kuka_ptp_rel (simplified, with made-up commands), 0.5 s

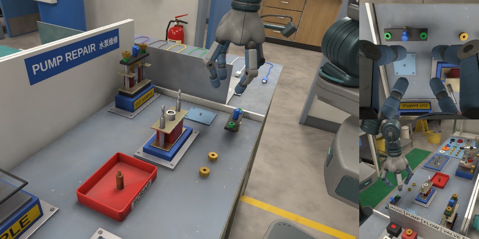R joints 18 -59 -6 123 -1 62 -15, 427 138 153, 0 1 -100, 54 84 1, 57, tips 0 -38 158, 38 0 158, 0 38 157, -39 0 157. Torso joints 537. Camera 186 699 408, 47 -70 -54, -80 -60 7

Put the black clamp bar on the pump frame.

PTP_REL {A1 2.76, A2 -1.87, A3 1.25, A4 11.08, A5 1.27, A6 -12.13, A7 -2.29}
GRIP(57.0)
